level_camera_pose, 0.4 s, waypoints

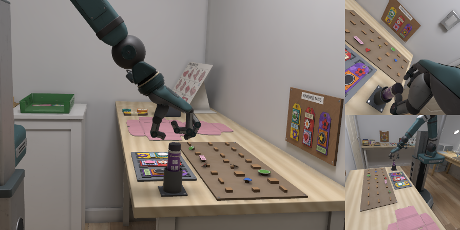R 14 220 907, 0 100 0, 99 0 11, 27, tips 16 18 106, 16 76 108, 6 44 74. Base. Camera 343, 1 17 99, 100 -4 0
R503555477500600500599500511027t500500500i500500500m500500500 B500500500

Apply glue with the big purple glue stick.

R504562477500600500599500511027i500499500 B499500500
